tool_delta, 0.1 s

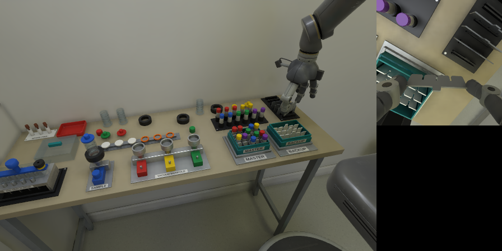R 394 451 689, 1 100 1, 75 -2 66, 82, tips 0 -57 176, 30 108 169, 0 48 178, -30 108 170. Base. Camera 554, -2 62 78, 100 4 0

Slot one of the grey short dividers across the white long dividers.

R491466498501500462485t500506500i500493504m500492500r500494503 B500500500
